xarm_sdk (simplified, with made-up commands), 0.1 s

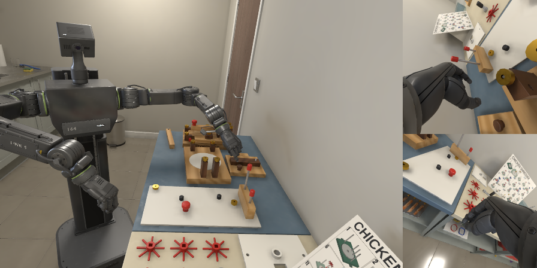R 598 -23 962, 0 0 -100, 65 76 0, 0, tips 12 36 103, 20 42 105, 5 43 105, -9 35 51, -18 34 46. L 562 503 998, 12 44 -89, -98 21 -3, 24, tips 13 -14 105, 13 -64 105, 5 -36 62, -8 -34 55, -18 -33 50. Base. Camera 1171 -116 1469, -74 53 -41, 54 83 10
right.set_servo_cartesian([598.3, -22.7, 961.8, -179.8, 0.0, 139.2])
right.set_gripper_position(0)
right.move_thumb(12.3, 36.2, 103.1)
right.move_index(20.0, 41.6, 105.2)
right.move_middle(4.6, 42.5, 104.6)
right.move_ring(-8.6, 34.8, 51.0)
right.move_little(-18.4, 34.0, 46.0)
left.set_servo_cartesian([562.0, 503.1, 997.5, -177.9, 26.9, -101.0])
left.set_gripper_position(253)
left.move_thumb(12.5, -13.8, 104.6)
left.move_index(13.2, -64.4, 105.2)
left.move_middle(5.0, -36.4, 62.0)
left.move_ring(-8.4, -33.8, 55.1)
left.move_little(-18.2, -32.8, 49.7)
base.move(0.0, 0.0, 0.0)

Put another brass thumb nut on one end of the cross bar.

right.set_servo_cartesian([598.3, -22.9, 961.8, -179.9, -0.1, 139.2])
right.move_thumb(13.2, 38.8, 102.7)
right.move_index(19.3, 39.4, 104.4)
right.move_middle(4.9, 41.0, 104.4)
right.move_ring(-8.7, 34.8, 51.1)
right.move_little(-18.1, 34.1, 45.9)
left.set_servo_cartesian([615.0, 444.9, 998.2, -178.9, 30.0, -89.5])
left.set_gripper_position(217)
left.move_thumb(12.6, -15.1, 104.5)
left.move_index(13.1, -63.0, 105.2)
left.move_middle(5.9, -36.3, 62.4)
left.move_ring(-7.5, -33.8, 55.4)
left.move_little(-17.6, -32.9, 49.6)
base.move(0.1, 0.0, 0.0)
